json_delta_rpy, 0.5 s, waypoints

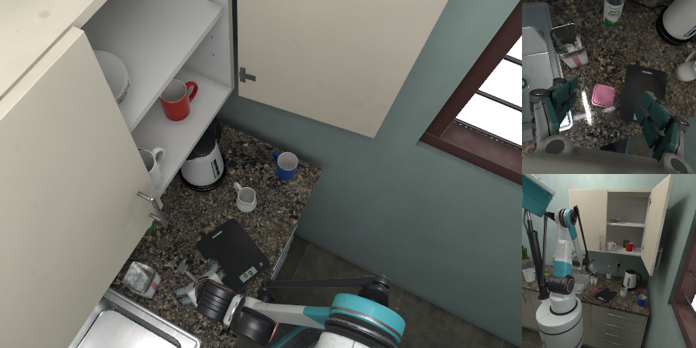R 484 186 230, 49 1 -87, 1 -100 -1, 102. Camera 191 231 1465, 33 -28 -90, -59 -80 4

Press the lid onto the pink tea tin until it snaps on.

{"arm": {"position": {"x": -0.3, "y": -0.4, "z": -121.5}}}
